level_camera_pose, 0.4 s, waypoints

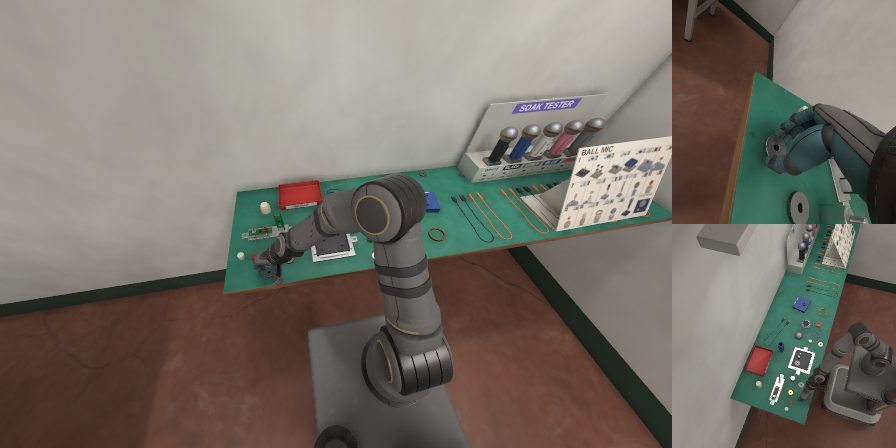R -218 661 338, 0 100 0, -94 0 34, 26, tips 13 19 105, 20 58 105, 6 58 105. Base. Camera 1462, 0 78 63, 100 0 0
R446665335500600500406500534026t500500500i500500500m500500500 B500500500

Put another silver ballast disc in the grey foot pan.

R446661335500600500406500534011t501511498i499494499m500495498 B500499500
